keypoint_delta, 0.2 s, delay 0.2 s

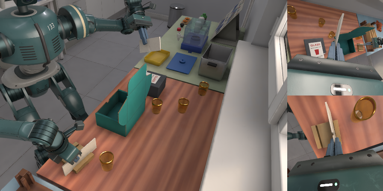R -207 674 460, 20 94 28, 82 0 -57, 3. L 33 451 934, 31 67 -68, -72 -30 -63, 3. Base. Camera 733, 3 63 77, 100 -5 0

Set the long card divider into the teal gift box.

R508439529507499498500499503 L500500500503501503497498498 B500500500
